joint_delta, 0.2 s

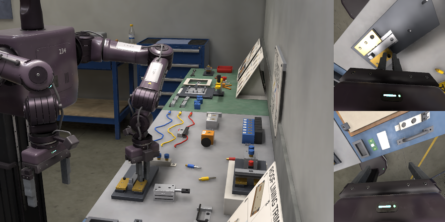R joints -22 121 14 124 -65 18 138, 384 -343 211, 0 0 -100, 0 -100 0, 110. L joints 83 28 -106 104 -73 -11 135, 406 83 50, 0 0 -100, 50 87 0, 15. Torso joints 810. Base. Camera 1018 -998 694, -41 86 -31, 90 43 -1

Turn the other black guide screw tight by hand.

R500500500500500500500500 L499502503501499500616500 B500500500
